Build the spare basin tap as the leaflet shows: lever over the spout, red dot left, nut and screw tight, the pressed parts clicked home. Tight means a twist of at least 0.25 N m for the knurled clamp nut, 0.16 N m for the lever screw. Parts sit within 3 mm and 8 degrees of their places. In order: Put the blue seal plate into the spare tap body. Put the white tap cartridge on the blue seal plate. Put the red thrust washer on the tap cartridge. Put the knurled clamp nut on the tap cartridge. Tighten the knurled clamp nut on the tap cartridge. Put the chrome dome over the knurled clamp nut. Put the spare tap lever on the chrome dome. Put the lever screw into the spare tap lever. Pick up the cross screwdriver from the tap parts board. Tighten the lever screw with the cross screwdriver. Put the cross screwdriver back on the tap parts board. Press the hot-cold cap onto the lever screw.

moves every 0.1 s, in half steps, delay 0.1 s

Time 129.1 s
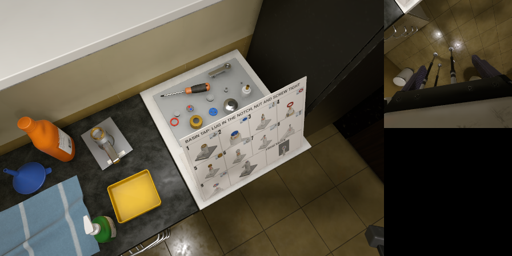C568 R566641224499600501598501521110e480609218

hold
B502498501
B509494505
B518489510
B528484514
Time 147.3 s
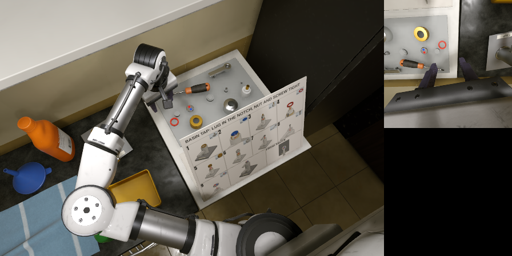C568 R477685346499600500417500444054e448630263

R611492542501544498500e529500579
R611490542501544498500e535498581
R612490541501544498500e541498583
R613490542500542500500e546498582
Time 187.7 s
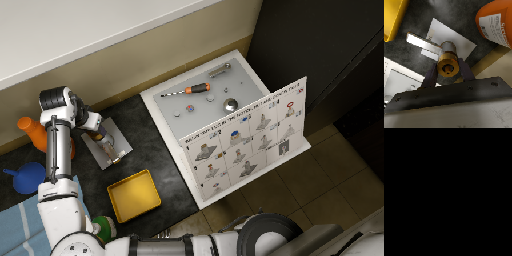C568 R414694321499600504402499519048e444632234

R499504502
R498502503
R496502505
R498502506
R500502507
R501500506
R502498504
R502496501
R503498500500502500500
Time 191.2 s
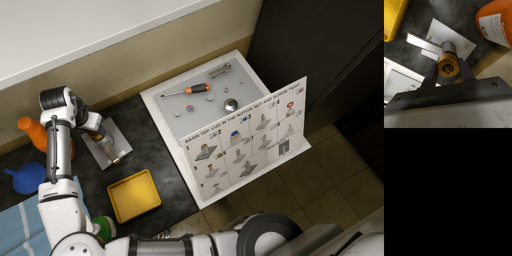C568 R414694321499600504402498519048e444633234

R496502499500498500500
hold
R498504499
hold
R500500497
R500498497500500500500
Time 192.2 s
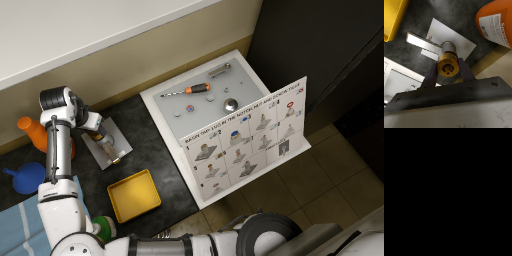C568 R414694321499600504402498519048e444633234

R501504498
R501506498500498500500
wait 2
R501504498
R502504497
R504502495
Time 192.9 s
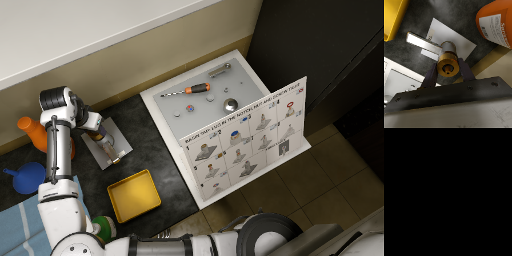C568 R414694321499600504402498519048e444633234

R505502494
hold
R502500494
R500496497
R498496499
R497498500
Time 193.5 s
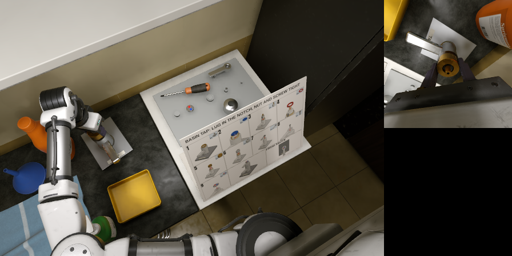C568 R414694321499600504402498519048e444633234

R497500500
R497502500
R497506500
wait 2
R500506500500502500500
R500504500
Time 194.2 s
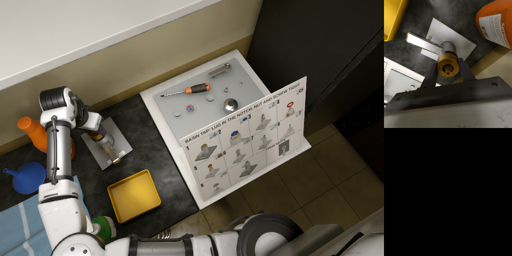C568 R414694321499600504402498519048e444634234

hold
R501504498
hold
R500502497
R498504496
R498504493
hold
R496502492
R495504494498498499500
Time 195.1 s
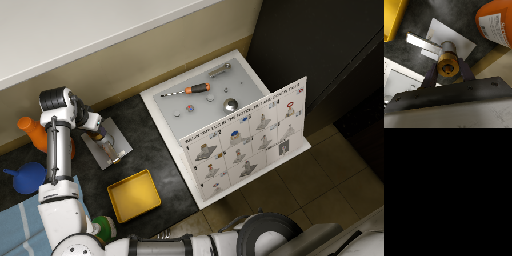C568 R414694321499600505402498519048e444634234

hold
R495504496
R497504498
R497504500
R499504502
R502504501
hold
R502504501500502500500
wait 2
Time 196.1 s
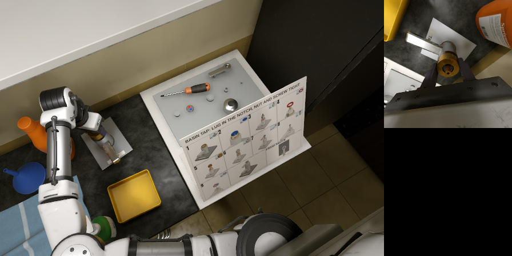C568 R414694321499600505402498519048e444634234

R500504503494500498500
R502504501490500497500
hold
R500504503
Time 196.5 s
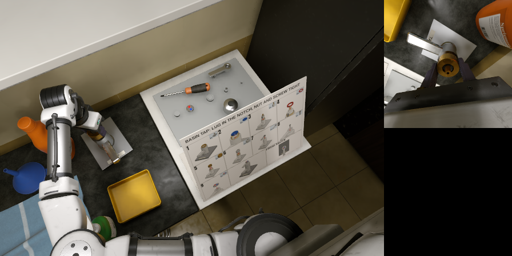C568 R414694321499600500402499519048e444633236

hold
hold
R500506503500548497500
R500506503501596498500e498514503
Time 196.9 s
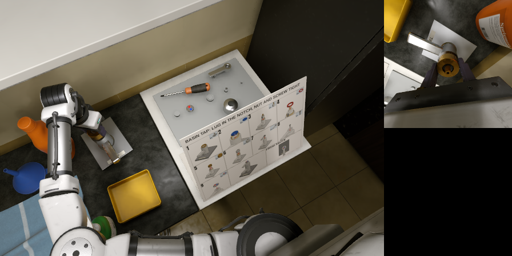C568 R414694321499600500405499532048e444634237

R500506503501614498500
R500506503501614498500e498514503
R500506503503616500500
R500506503503616500500e497514500
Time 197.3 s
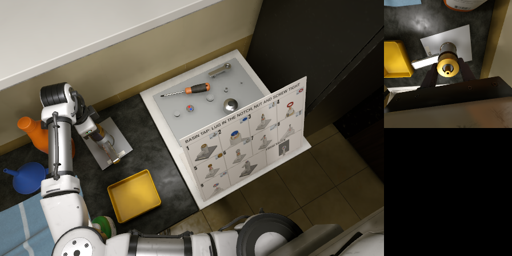C568 R414694321500600499461500592048e444637237

R500506503503616500500
R500506503504616501500e497512500
R500506503504616501500
R500506503504616501500e498514496
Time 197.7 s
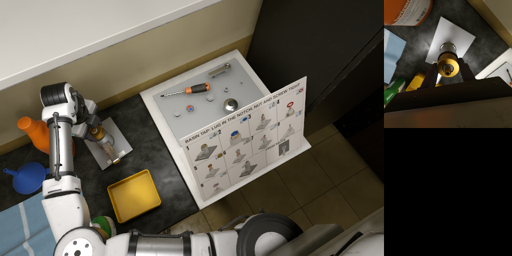C568 R414694322499600499544501590048e443639237

R500504503504616498500
R499504502504616498500e498512499
R500504500506618499500
R500504500506618499500e498510496
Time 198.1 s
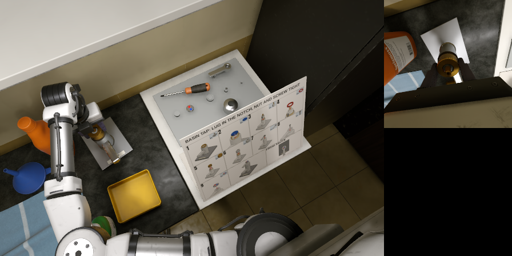C568 R414694322499600500597502525048e443641237

R500504500504616498500
R500504500502614497500e499512502
R500504500501614498500e500506500
R500504500501610498500
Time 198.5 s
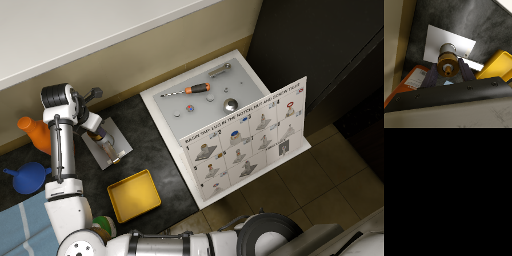C568 R415694322499600500582501443048e443643236

R500504500501584498500
R498504499501556498500e499506502
R498504499501542498500
R498504499501538498500
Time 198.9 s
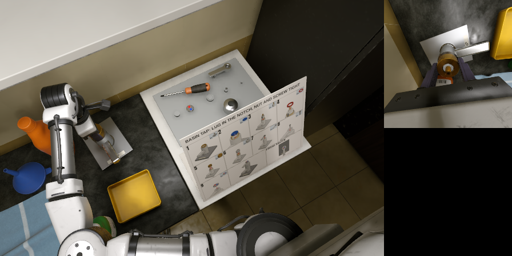C568 R415694322500600500545500411048e443644237

R498504499503538500500e500502497
R497504500502544501500
R497504500502570501500
R497504500503598500500e500504500
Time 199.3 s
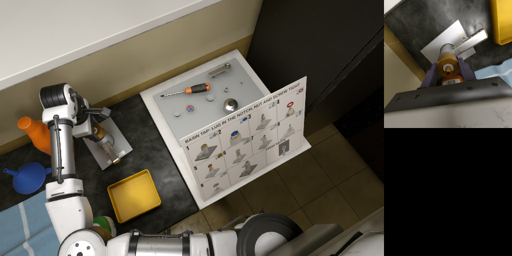C568 R415694322500600500509500400048e443645237

R497504500504612501500
R497504500504614501500e500508497
R497504500504614501500e500508497
R497504500506608499500e500506493
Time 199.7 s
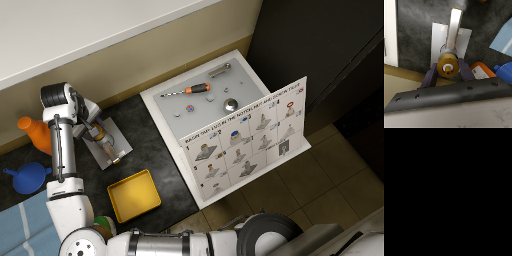C568 R415694322500600498432499427048e443645237

R499504502506568499500
R499504502504524498500
hold
hold
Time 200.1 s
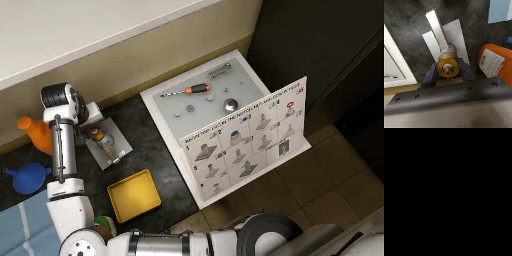C568 R415694322499600499413499450048e443645237

R500500500500500500500
hold
hold
hold
R500500500500500500510
R500500500500500500509
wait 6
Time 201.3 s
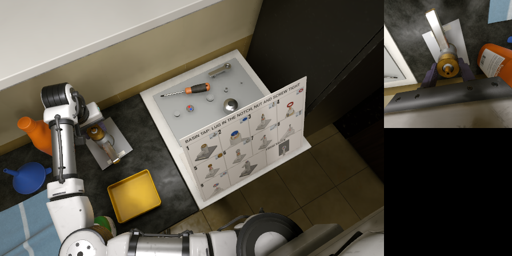C568 R415694322499600499413499451057e443645237

R500502500500496500500
R499502502501462498500
R499504502500416497500e500504500
R500502500498390499500
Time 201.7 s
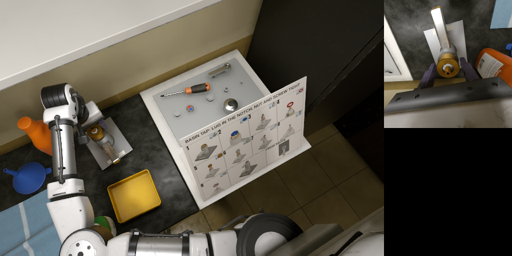C568 R414695322500600500432500427057e443646237

R500502500498386499500e501492496
R500500500498384499500
R500498500497384500500
R500500500497384500500e500494500
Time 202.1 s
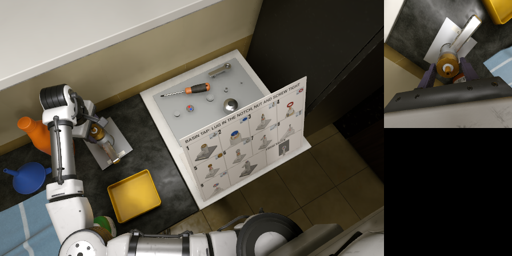C568 R414695322500600500511500401057e443645237

R500500500497384500500
R500500500498384499500e500492500
R500502500498386499500
R500500500498386499500e500492500
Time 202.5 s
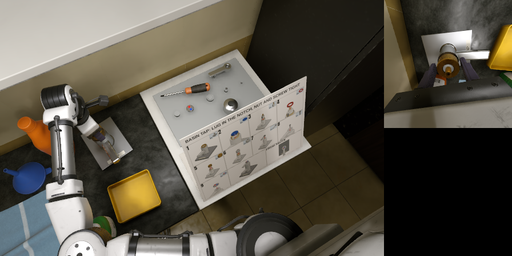C568 R414695322500600501583501444057e443644236

R500500500498384499500
R500500500497384498500e500492503
R500500500497384498500
R499498502497384500500e502488501
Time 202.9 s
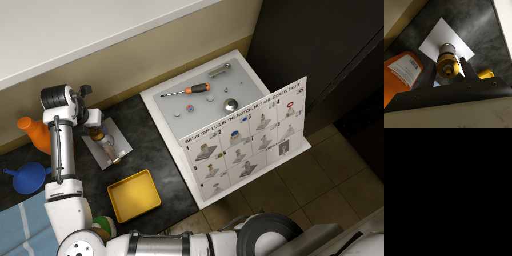C568 R414695322500600500596500527057e443642236

R500500500497384500500
R500500500498384499500e500488503
R500500500498386499500
R500500500497386500500
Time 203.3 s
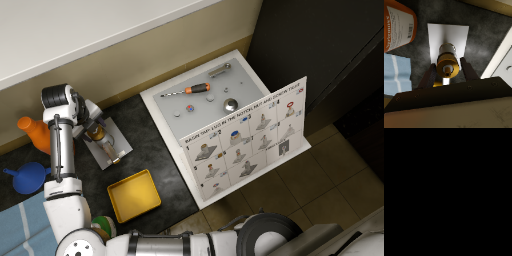C568 R414695322499600500542500591057e443640236

R500500500497384498500e502492501
R500500500498384499500
R500500500498384499500e500490503
R502500501498384499500
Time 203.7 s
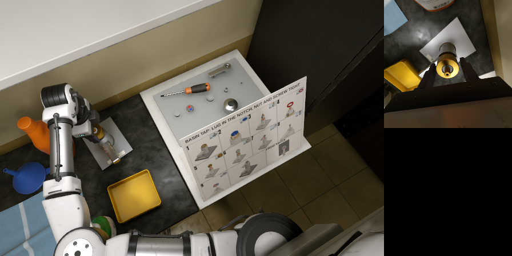C568 R414695322500600500458500591057e443639237

R500500500497384500500e503484500
R500500500497386500500
R502500501498388499460e502488501
R502500501498424499460
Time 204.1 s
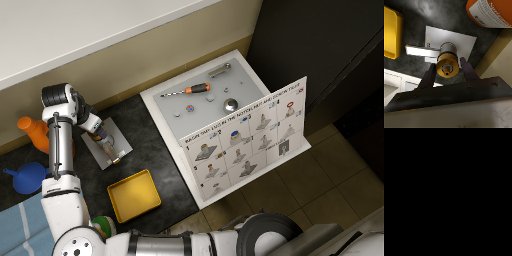C568 R414695322500600500404500528057e444636237

R500500500500468500460
R500500500500494500500
R501500498500500500460
R500500500500500500490
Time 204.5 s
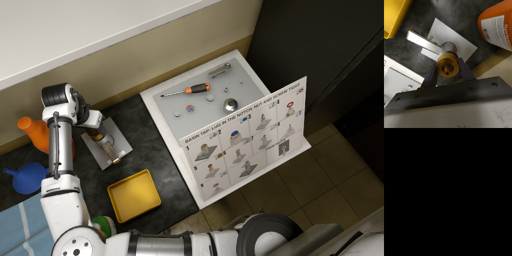C568 R414695322499600500401500514047e444635237

R500500500500504497490
R500500500501540498490
R498500499501584498500e499506502
R498500499501608498500
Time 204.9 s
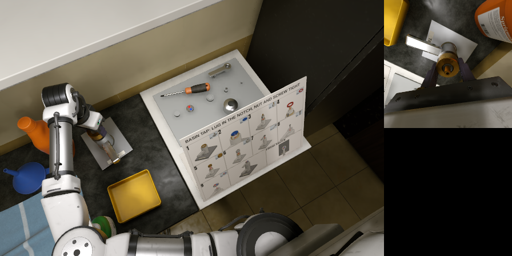C568 R415695322500600499410500544047e444636237

R498500499503616500500e498510499
R498500499503616500500
R497500500503616500500e500508497
R497500500503616500500
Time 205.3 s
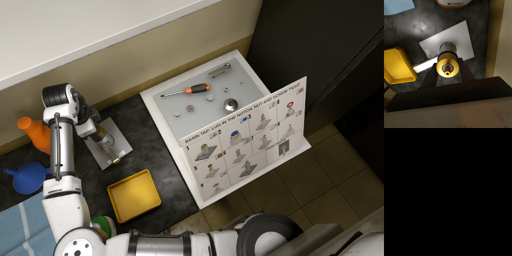C568 R415695322500600499474501597047e443639237

R496500502504616501500
R496500502504616501500e498510499
R496500502504616501500
R496500502504616501500e500506497
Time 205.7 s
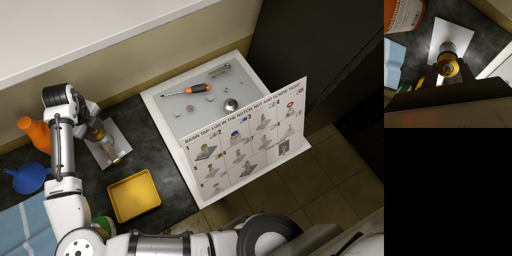C568 R415695321500600498557502582047e443641237

R496500505507616500500
R496500505508616499500e499508494
R496500505507616498500
R499500504507616498500e499510494
